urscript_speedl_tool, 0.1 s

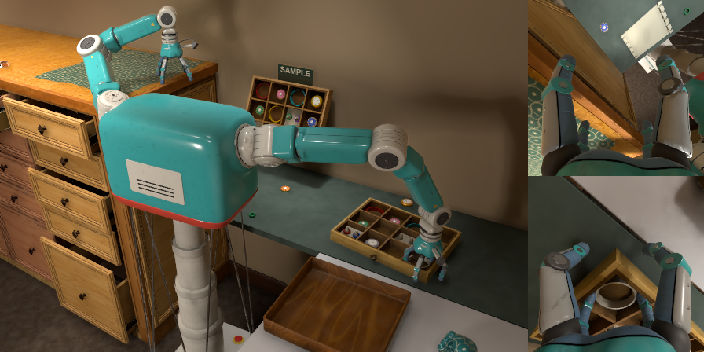R 474 989 1123, 1 100 1, -76 0 65, 95, tips 0 -54 124, 53 0 123, 0 54 123, -54 0 123. L -347 559 1733, 0 100 0, 89 0 -45, 126, tips 0 73 123, 73 0 123, 0 -73 123, -73 0 123. Base. Camera 1021, -1 50 87, 100 2 0

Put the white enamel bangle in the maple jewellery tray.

speedl(in_tool([-0.002, 0.003, 0.019, 0.00, 0.00, 0.00]), a=5) # right
rq_move(92) # right
set_thumb([0.000, 0.000, 0.000]) # right
set_index([0.000, 0.000, 0.000]) # right
set_middle([0.000, 0.000, 0.000]) # right
set_ring([0.000, 0.000, 0.000]) # right
speedl(in_tool([0.000, 0.000, 0.000, 0.00, 0.00, 0.00]), a=5) # left
rq_move(0) # left
set_thumb([0.000, 0.000, 0.000]) # left
set_index([0.000, 0.000, 0.000]) # left
set_middle([0.000, 0.000, 0.000]) # left
set_ring([0.000, 0.000, 0.000]) # left
set_base([0.000, 0.000, 0.00])
